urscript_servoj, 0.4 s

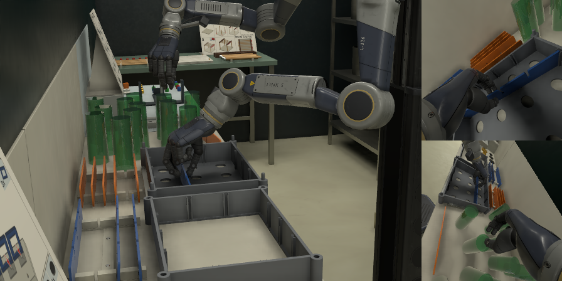R joints 74 55 -71 78 86 -84 -68, 463 -345 192, 0 0 -100, 42 91 0, 14, tips 15 32 125, 24 61 125, 6 61 125, -10 40 66, -21 39 60. L joints 24 14 -69 84 -18 -60 53, 475 18 47, 8 -2 -100, -100 1 -8, 13, tips 15 -33 124, 23 -62 125, 6 -61 125, -10 -40 60, -22 -40 54. Torso joints 722. Base. Camera 609 1262 475, -15 -95 -27, -99 17 -3
servoj([1.2832, 0.9645, -1.2450, 1.3632, 1.5066, -1.4685, -1.1921]) # right
rq_move(217) # right
set_thumb([0.015, 0.032, 0.125]) # right
set_index([0.024, 0.061, 0.125]) # right
set_middle([0.006, 0.061, 0.125]) # right
set_ring([-0.010, 0.040, 0.066]) # right
set_little([-0.021, 0.039, 0.060]) # right
servoj([0.4118, 0.2430, -1.2015, 1.4673, -0.3201, -1.0455, 0.9265]) # left
rq_move(219) # left
set_thumb([0.015, -0.033, 0.124]) # left
set_index([0.023, -0.062, 0.125]) # left
set_middle([0.006, -0.061, 0.125]) # left
set_ring([-0.010, -0.040, 0.060]) # left
set_little([-0.022, -0.040, 0.054]) # left
set_torso([0.722])
set_base([0.000, 0.000, 0.0000])

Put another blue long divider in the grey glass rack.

rq_move(218) # right
set_middle([0.006, 0.062, 0.125]) # right
set_ring([-0.010, 0.040, 0.065]) # right
servoj([0.4077, 0.2456, -1.2004, 1.4704, -0.3182, -1.0509, 0.9276]) # left
rq_move(216) # left
set_thumb([0.015, -0.032, 0.124]) # left
set_middle([0.006, -0.062, 0.125]) # left
set_ring([-0.010, -0.040, 0.066]) # left
set_little([-0.020, -0.039, 0.059]) # left
set_base([0.000, 0.000, -0.0001])
